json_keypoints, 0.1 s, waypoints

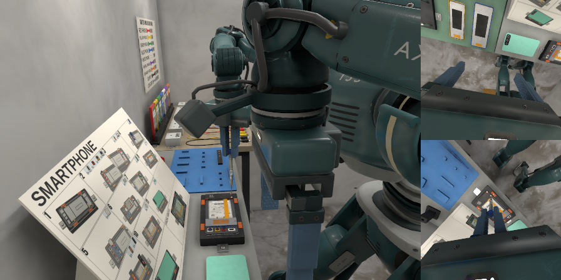R 326 -78 977, 0 0 -100, -85 52 0, 13. L 301 315 1051, 0 0 -100, 0 -100 0, 110. Base. Camera 368 562 1248, 1 -94 -35, -100 1 -5
{"right": {"points": [325.9, -77.8, 1097.4, 339.8, -86.7, 977.4, 311.9, -69.6, 977.3]}, "left": {"points": [300.7, 315.2, 1171.1, 300.6, 250.2, 1051.2, 300.6, 380.2, 1051.1]}, "base": [0.0, 0.0, 0.000]}

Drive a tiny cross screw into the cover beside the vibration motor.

{"right": {"points": [324.7, -77.9, 1097.2, 334.4, -74.1, 977.2, 315.8, -81.8, 977.1]}, "left": {"points": [300.9, 314.4, 1171.8, 300.8, 249.4, 1051.8, 300.8, 379.4, 1051.8]}, "base": [0.3, -0.3, 0.000]}
